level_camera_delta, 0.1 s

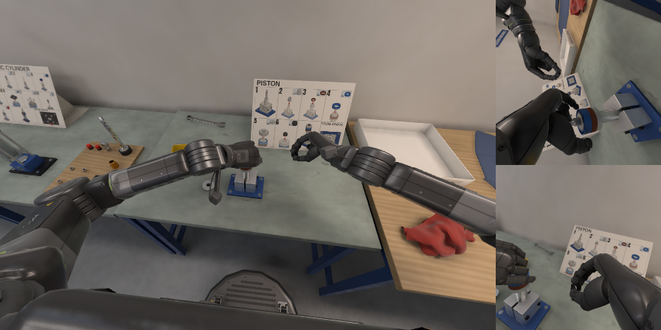R 153 433 394, -52 82 26, 1 -29 96, 11, tips 15 33 124, 23 57 125, 6 61 125, -10 43 56, -22 42 51. L -8 470 400, -5 75 66, -100 0 -8, 42, tips 15 -7 124, 15 -86 126, 6 -44 70, -10 -41 62, -22 -39 57. Base. Head 6 50. Camera 640, 0 78 63, 100 0 0

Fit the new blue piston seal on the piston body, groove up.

R500500500500500500489t500515495i499495498m500490496r500500500l500500500 L500500500500500500501t500501500i500500500m500500504r500500503l501500502 B500500500
